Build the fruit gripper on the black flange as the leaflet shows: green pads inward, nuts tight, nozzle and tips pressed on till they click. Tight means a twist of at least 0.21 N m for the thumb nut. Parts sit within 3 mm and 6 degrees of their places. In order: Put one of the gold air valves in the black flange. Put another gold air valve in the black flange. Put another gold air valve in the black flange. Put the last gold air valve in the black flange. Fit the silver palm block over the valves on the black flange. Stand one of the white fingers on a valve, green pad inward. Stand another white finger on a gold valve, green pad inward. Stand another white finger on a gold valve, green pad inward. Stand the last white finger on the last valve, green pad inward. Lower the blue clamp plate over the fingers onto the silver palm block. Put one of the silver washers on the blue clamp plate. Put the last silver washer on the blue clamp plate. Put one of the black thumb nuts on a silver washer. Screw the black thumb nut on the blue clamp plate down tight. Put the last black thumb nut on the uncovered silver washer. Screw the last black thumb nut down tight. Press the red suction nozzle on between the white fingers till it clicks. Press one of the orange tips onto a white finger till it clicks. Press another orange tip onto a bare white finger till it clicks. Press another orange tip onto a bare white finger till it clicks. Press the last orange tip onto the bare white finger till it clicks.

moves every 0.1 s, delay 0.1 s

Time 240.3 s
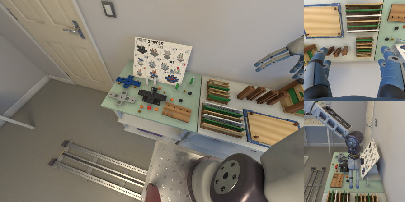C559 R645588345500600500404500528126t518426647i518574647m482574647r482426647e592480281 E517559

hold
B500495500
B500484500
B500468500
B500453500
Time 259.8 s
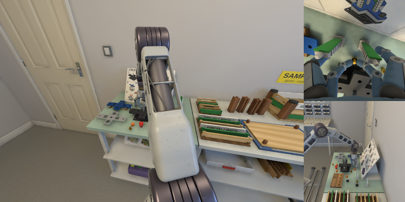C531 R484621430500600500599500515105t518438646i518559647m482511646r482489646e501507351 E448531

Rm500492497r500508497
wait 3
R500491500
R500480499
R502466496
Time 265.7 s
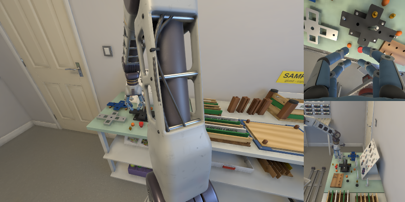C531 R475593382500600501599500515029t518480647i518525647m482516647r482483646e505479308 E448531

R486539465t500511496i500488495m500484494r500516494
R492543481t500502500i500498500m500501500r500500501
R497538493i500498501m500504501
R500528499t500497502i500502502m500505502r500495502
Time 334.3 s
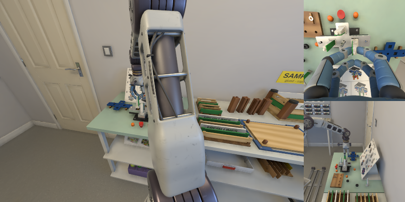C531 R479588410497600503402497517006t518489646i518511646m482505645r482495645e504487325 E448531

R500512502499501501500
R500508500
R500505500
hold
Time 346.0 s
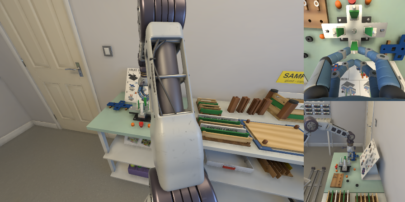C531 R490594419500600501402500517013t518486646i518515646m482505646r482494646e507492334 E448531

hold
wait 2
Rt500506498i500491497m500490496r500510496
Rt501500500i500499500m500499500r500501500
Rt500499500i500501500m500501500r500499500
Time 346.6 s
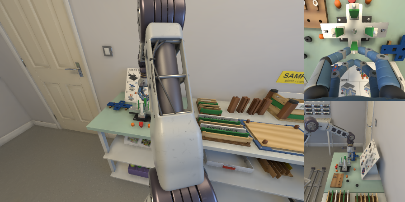C531 R490595419500600501402500517014t519485646i518515646m482506647r482494646e507492334 E448531

hold
Rt500500499i500501499m500500499r500499499
Rt500499499m500501499
Rt500495500i500504500m500504500r500496500
Rt500495500i500505500m500508500r500492500
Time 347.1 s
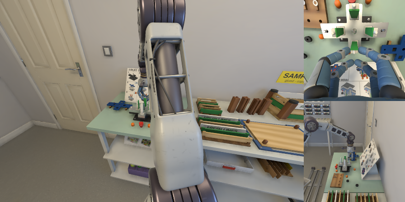C531 R490595419500600501402500517018t519483646i518517645m482507646r482492646e507492334 E448531

Rt500496501i500504501m500511501r500490501
Rt500499501
Rt500501501i500500501
Rt500502500i500498500
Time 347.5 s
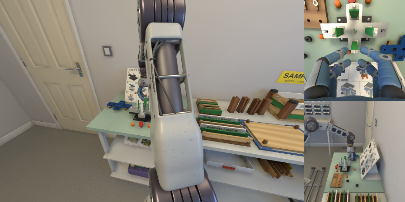C531 R490595419500600501402500517027t519479647i518521646m482518647r482482647e507492334 E448531

R500495500r500499500
R500487500i500498500r500499500
R497476501500502500500
R491467502500506500500
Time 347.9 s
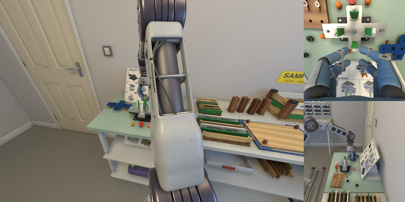C531 R490591419500600501402500518023t519481647i518520646m482519647r482481647e507491333 E448531

R490469502500506500500
R494483502
R499496501500501500500
R500501500
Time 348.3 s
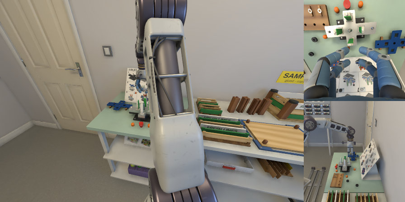C531 R487582420500600501403500524023t519481646i518519646m482519647r482481647e506490331 E448531

hold
R498498501500501500500t500497500i500504500m500504500r500496500
R495494502500503500500t500493500i500507500m500507500r500493500
R486498504500509500500t500490500i500510500m500510500r500490500
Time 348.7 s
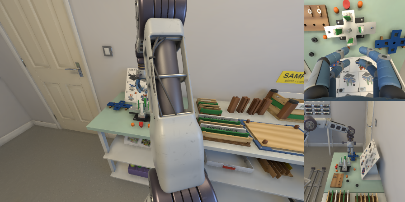C531 R487581420500600501403500525026t519479647i518521647m482520647r482480647e506490331 E448531

R475508508500516500500t500489500i500511500m500511500r500489500
R462519512500523500500t500490500i500511500m500511500r500489500
R453525515500528501500
R447528516500532501500
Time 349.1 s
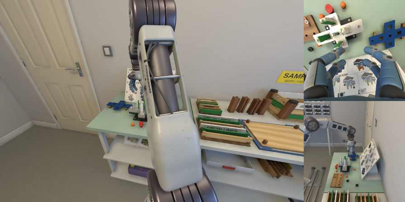C531 R475585423500600501413500548051t519466647i518533647m482533647r482467647e502493335 E448531

R445530517500534501500
R444530517500535500500
R444530518500535500500
R444530518501534501500
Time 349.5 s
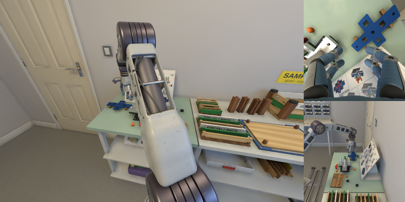C531 R452597430501600500445500584055t519464647i518535647m482535647r482465647e489505345 E448531

R444530517501534501500
R447528516501533501500
R452526515500530501500
R461521513500525501500
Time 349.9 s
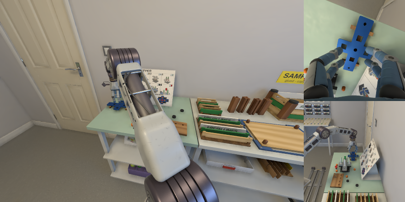C531 R430609436500600500489500599055t519464647i518536647m482535647r482465647e476523354 E448531

R468517510500520500500
R476512507501514500500
R485509505501509500500
R493504503500505501500
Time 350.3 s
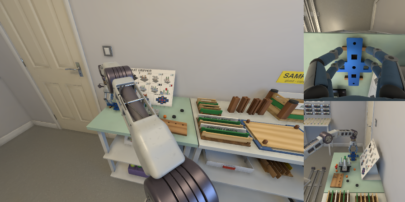C531 R417616440500600500516500599055t519464647i518536647m482535647r482465647e466542360 E448531

R497502501
hold
hold
hold
hold
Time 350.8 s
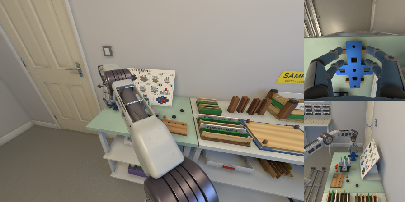C531 R417617440499600500518500598055t519464647i518536647m482535647r482465647e466544360 E448531

R500508500
R500515499
R500517499
R500512500
R500508500
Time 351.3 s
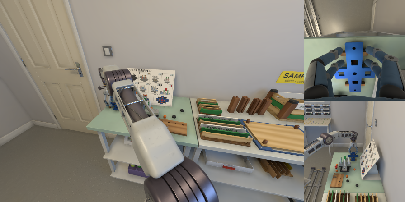C531 R417622440499600500518500598055t519464647i518536647m482535647r482465647e466545360 E448531

hold
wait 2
Rt500502500i500498500m500498500r500502500
Rt500505500i500495500m500494500r500505500
Rt500508500i500491500m500491500r500509500
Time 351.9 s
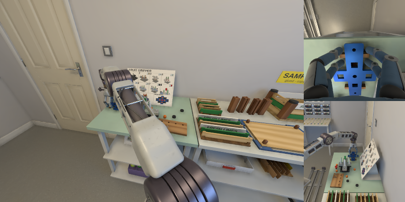C531 R417623440499600500518500598055t519465647i518535647m482535647r482465647e466545360 E448531

Ri500490500m500494500r500505500
Rt500505500i500495500m500494500r500505500
Rt500506499i500492498m500490498r500509498
Rt500518494i500476491m500474490r500526491
Rt500528489i500461483m500460481r500540482
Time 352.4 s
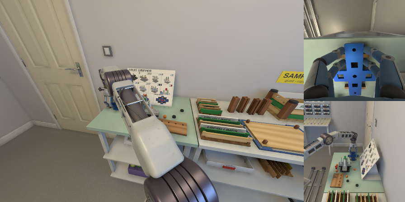C531 R417623440499600500518500598041t519471647i518528646m482528647r482471647e466545360 E448531

R500498500t500531487i500459480m500457478r500543479
R500491500r500542480
R500481500t500529488m500458480
R500467500i500460481
R501455500m500459480r500541481
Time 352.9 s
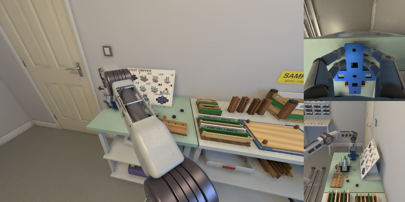C531 R417618440499600500518500598039t519473646i518528646m482527646r482472646e466543360 E448531

R501445500
R503442498500500499500
R511445492
R522452486
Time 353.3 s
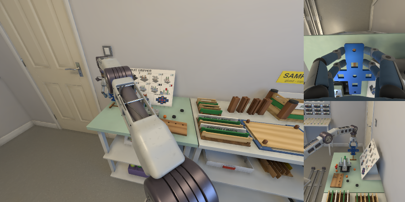C531 R417596440499600500518500598039t519473646i518528646m482527646r482472646e468537358 E448531

R532468480
R537486477
R542496474
R547499471
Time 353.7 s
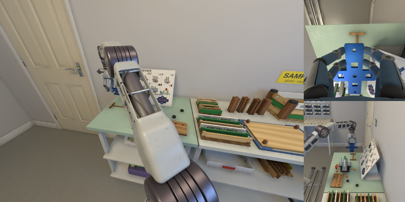C531 R431586432499600500518500598039t519473646i518528646m482527646r482472646e479513347 E448531

R551499468
R552499467
R551499468
R549499469
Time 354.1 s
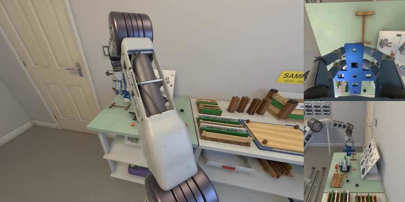C531 R449586421499600501518500598039t519473646i518528646m482527646r482472646e489499338 E448531

R543500472
R536501477
R525503484
R513507492
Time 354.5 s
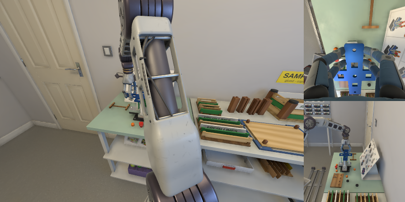C531 R468586409499600501518500598039t519473646i518528646m482527646r482472646e500487325 E448531

R504508498
hold
hold
R500499500
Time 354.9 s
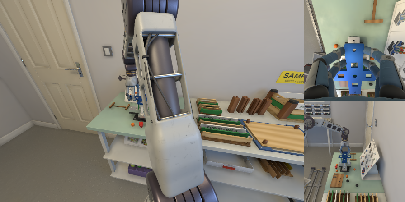C531 R470588408499600500518500598039t519473646i518528646m482527646r482472646e500488326 E448531

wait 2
R499501499500500498500
R499503499
R499505499499500498500
R500505500
